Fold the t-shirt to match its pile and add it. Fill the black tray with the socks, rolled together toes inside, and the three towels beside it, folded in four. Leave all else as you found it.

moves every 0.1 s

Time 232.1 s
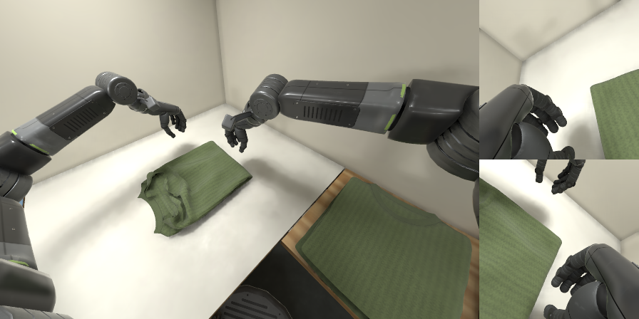C546 R494587349500600500437500578023t515528624i521566625m504567625r487568621l472570609e574529285 L438588373500600500444500417026t515474624i521433625m504433625r487432622l472430609e381554290 E514537

R506501495500516500500 L510501506500506500500
R505501495500515500500 L510501506500506500500
R505501495500515500500 L509501506500506501500
R504502495499515500500 L510501506500506501500
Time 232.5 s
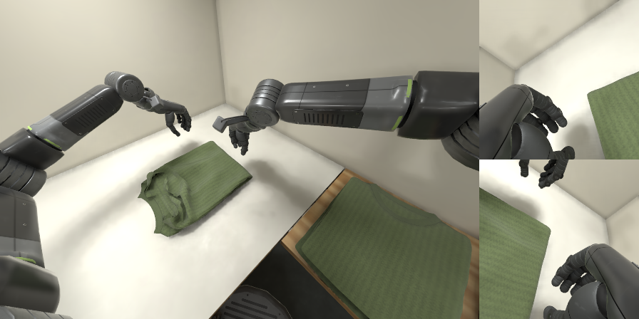C545 R496588348500600500453500588026t515526624i521567625m504567625r487568621l472570609e573525284 L441588376500600500438500421026t515474624i521433626m504433625r487432622l472430609e385555294 E514537

R504502496499515500500 L510501506500507501500
R503503496499515500500e489491499 L511502506500507501500
R504503496499515500500 L511502505499506501500
R503502495499515500500 L512503504499506501500
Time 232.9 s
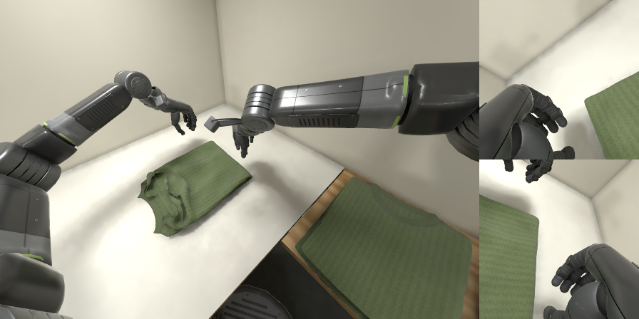C546 R497590346500600498475502597026t515526624i521567625m504567625r487568621l472570609e570521283 L445590379499600499430498428026t515474624i521433626m504433625r487432622l472430609e389556298 E514537

R503503495498515500500 L512503503499507501500
R503504496498515500500 L512504503499507502500
R503505496498515500500 L512504503499507502500
R503505496499515500500 L513504502500506501500
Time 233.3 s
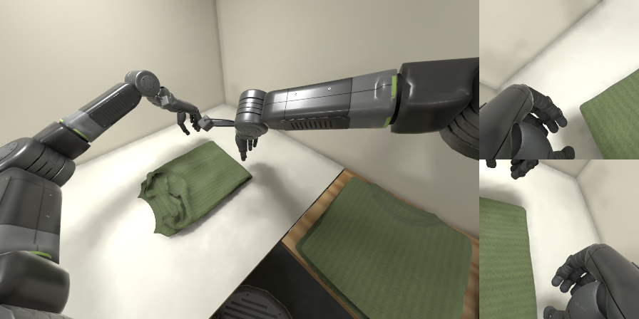C546 R498592345499600496496504600026t515526624i521567625m504567625r487568621l472570609e566520283 L450592380496600497424495435026t515474624i521433626m504433625r487432622l472430609e394556302 E514537

R503505496499515500500 L514504502500506501500e511499508
R502505496498515500500e491510506 L514504501499506501500
R502505496498515500500e495517508 L514504501499507501500
R502506496498515500500e495519509 L514507500499507502500
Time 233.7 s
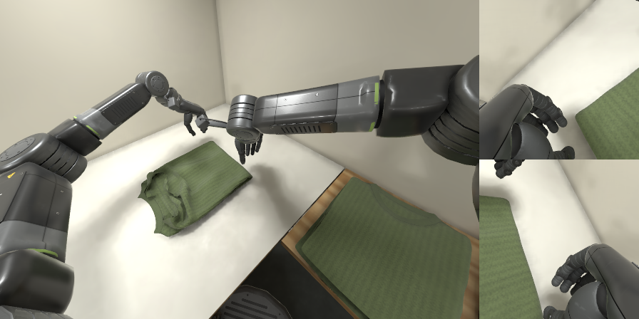C546 R499594344497600494517507598026t515526624i521567625m504567625r487568621l472570609e564523285 L455594382495600497419494442026t515474624i521433626m504433625r487432622l472430609e398556305 E514537

R502506496499515500500e493519508 L514507501499507502500
R501506496499515500500e494521508 L515505500500507501500
R501506496498515500500e493520507 L515505500500506501500
R500507497498514500500e491521507 L515507499499506501500
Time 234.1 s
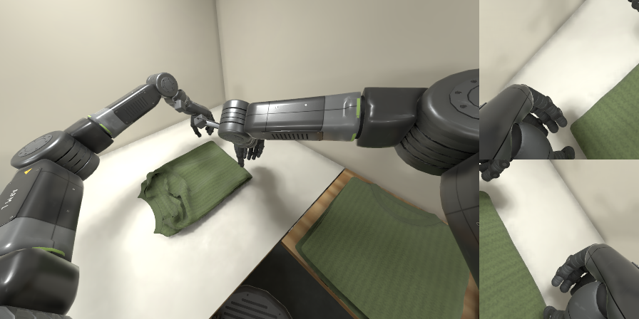C546 R499597343496600492537509592026t515526624i521567625m504567625r487568621l472570609e562530288 L460597382493600496414492450026t515474624i521433626m504433625r487432622l472430609e403557308 E514537

R500506498499513500500e492520506 L513506499499506501500
R500506497499511500500e493521506 L511504499499505501500
R500504497499509500500e494516504 L508503499500504501500
R500502498499506500500e495513503 L507501499
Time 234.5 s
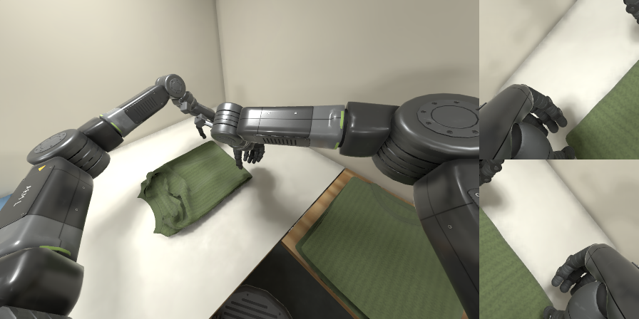C546 R499600342495599491551510585026t515526624i521567625m504567625r487568621l472570609e560537289 L465600382491599495410490457026t515474624i521433626m504433625r487432622l472430609e407558310 E514537

R500500498500503500500
L502499498500501500500
hold
L501498499500500500500
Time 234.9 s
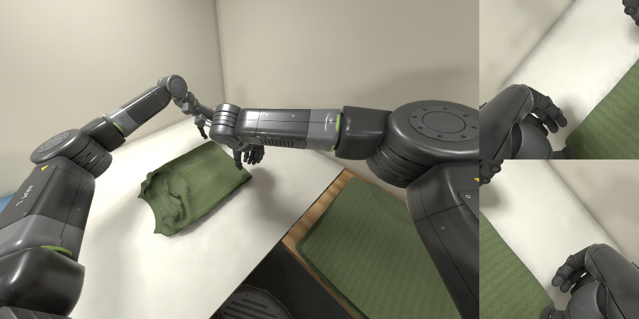C546 R499600342494599491554510584026t515526624i521567625m504567625r487568621l472570609e559539290 L465600382491599496410490458026t515474624i521433626m504433625r487432622l472430609e408558310 E514537

R501499499
hold
hold
R503499499 L502498498
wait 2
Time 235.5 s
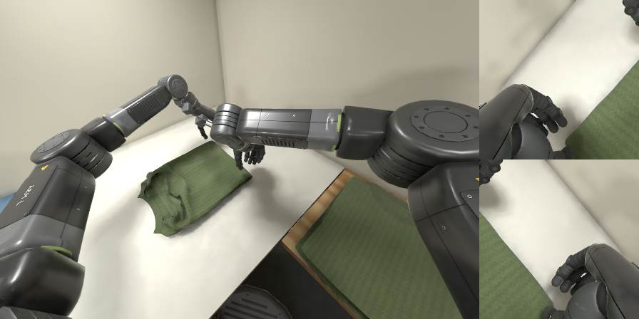C546 R499600342494599491554510584026t515526624i521567625m504567625r487568621l472570609e560539290 L466600382491599496410490458026t515474624i521433626m504433625r487432622l472430609e408558311 E514537

L501498499
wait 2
R501500498500501500500t500499500i500501500m500501500r500501500l500501500 L501500499t500501501i500499500m500499500r500499500l500499500
R501503498 L501503498
R501507499499501500500m500501500 L501507498500499501500
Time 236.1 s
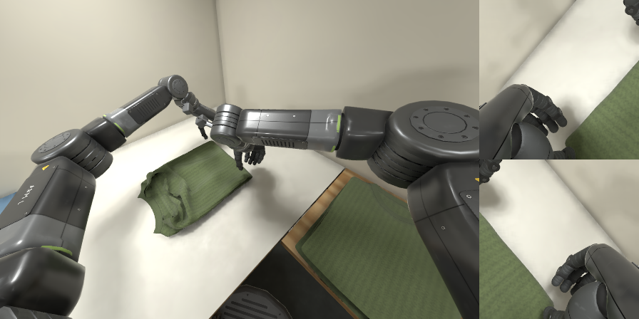C546 R499601342494599491554511583027t515525624i521568625m504568625r487569621l472570609e560539290 L466600382491599496410490458027t515475625i521432626m504432625r487432622l472430609e408558311 E514537

R501510499499501501500 L501510499499498501500
R501512499499502501500 L502512499499498502500
R501513499499502501500 L502513499
R501512500499502501500 L502512499500499501500
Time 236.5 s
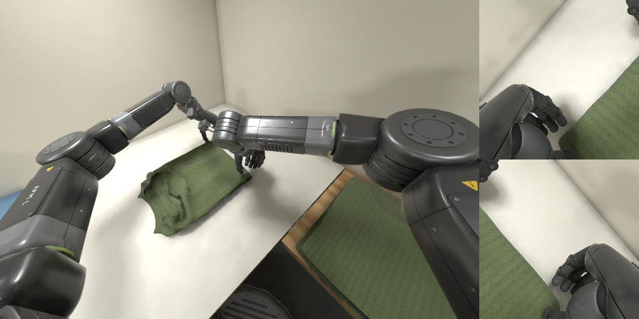C546 R499606342493599489556513582028t515525624i521568625m504568625r487569621l472571609e559542290 L466605382489599494411488456028t515475625i521432626m504432625r487431622l472429609e408560311 E514537

R501512500499502501500 L502511499500498501500
R501512499 L502511499499498502500
R501512499499502500500 L502512499499498502500
R501511499499502501500 L501511499
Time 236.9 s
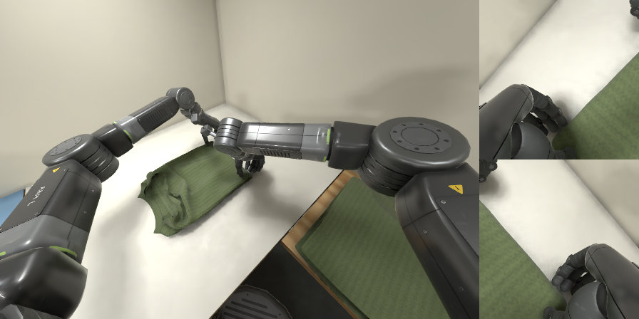C546 R499611342492599488558514580028t515525624i521568625m504568625r487569621l472571609e559546291 L467611382487599493413485454028t515475625i521432626m504432625r487431622l472429609e410562311 E514537

R501511499499502501500 L501510499500498501500
R501509499 L501509499
R501507499500501500500 L502507498t500500499
Lt501499499
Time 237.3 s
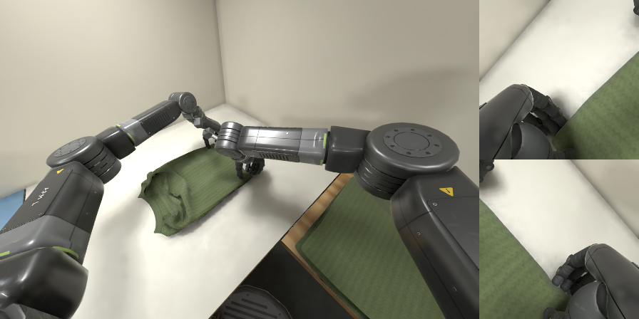C545 R499614342491599488559515579028t514524624i521568625m504568625r487569621l472571609e558548291 L467613382487599493414485452028t514476625i521432626m504432625r487431622l472429609e410563312 E514537

R501505499i500502501r500499500l500499500 L501504499i500499500
R501503499t501505500i500500501m500499500r500495500l500495500
Rt502510499i500498500m500498500 L500503499t502498500
R501502498t502512497i500497499m500497499r500496500 L500502499t502497500i500498500
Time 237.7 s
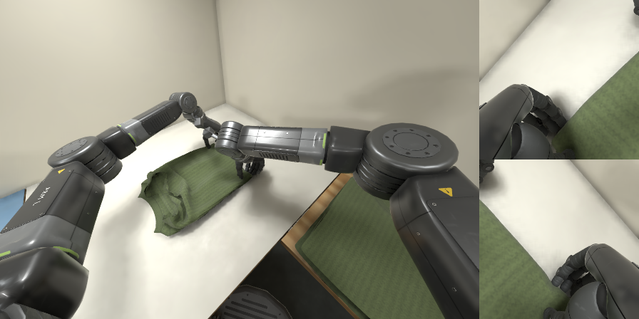C545 R500614343491599488559515579027t514525624i521567625m504567625r487565621l472567609e558548292 L467614383487599493413485452029t514477624i521433625m504432625r487431622l472429609e410564312 E514537

Rt501509498r500497500l500497500 Li500497500
R502501499t501506499i500499500 Lt502496500
Rt500502500m500499500 L501501499
Rt500501500i500501500 Lt502496500
